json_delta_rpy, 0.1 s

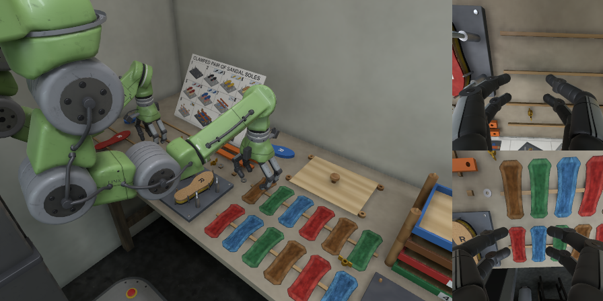R 468 -264 125, 1 0 -100, -1 -100 0, 57, tips 18 -36 138, 18 37 137, -18 37 137, -18 -37 137. L 426 190 89, 0 -1 -100, -1 100 -1, 56, tips 19 36 147, 18 -35 146, -18 -36 146, -18 36 146. Base. Camera -74 -647 709, 59 55 -59, 67 -74 -1

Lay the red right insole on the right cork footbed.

{"left": {"position": {"x": -2.7, "y": 24.7, "z": -5.3}, "grip": 0.45}}
